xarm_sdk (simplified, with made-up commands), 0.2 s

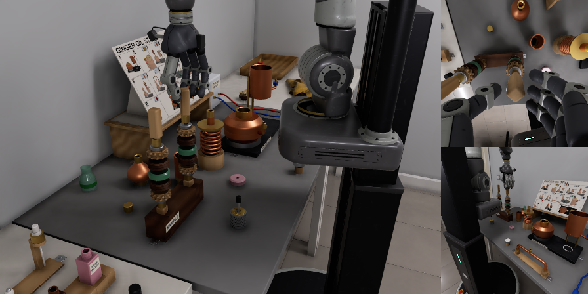R 422 59 1135, 0 0 -100, -38 -92 0, 44, tips 0 -35 176, 30 33 178, 0 33 178, -30 33 178. Base. Camera 166 1052 1477, 14 -88 -44, -99 -16 0
arm.set_servo_cartesian([421.5, 59.2, 1135.5, -179.9, 0.3, -22.4])
arm.set_gripper_position(248)
arm.move_thumb(0.0, -34.7, 175.6)
arm.move_index(30.3, 32.7, 178.0)
arm.move_middle(0.0, 32.9, 178.0)
arm.move_ring(-30.3, 32.9, 178.0)
base.move(0.0, 0.0, 0.0)

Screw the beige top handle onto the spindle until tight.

arm.set_servo_cartesian([420.5, 59.1, 1135.4, -179.4, 0.6, 1.6])
arm.set_gripper_position(252)
arm.move_thumb(0.0, -35.3, 175.4)
arm.move_index(30.3, 33.1, 177.9)
arm.move_middle(0.0, 33.3, 177.9)
arm.move_ring(-30.3, 33.4, 177.9)
